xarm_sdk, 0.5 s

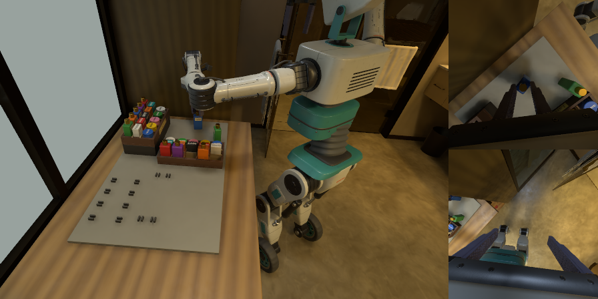R 362 -87 442, 0 0 -100, 0 -100 0, 128. L 425 402 105, 4 -10 -99, -93 -37 0, 35. Base. Camera -470 880 664, 64 -47 -61, -55 -83 6
right.set_servo_cartesian([362.3, -87.0, 442.0, -180.0, 0.0, 0.0])
right.set_gripper_position(850)
left.set_servo_cartesian([425.2, 402.1, 104.7, -179.8, -6.2, -68.2])
left.set_gripper_position(232)
base.move(0.0, 0.0, 0.0)

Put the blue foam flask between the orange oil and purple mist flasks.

left.set_servo_cartesian([425.1, 401.8, 104.3, -180.0, -6.6, -68.6])
left.set_gripper_position(100)
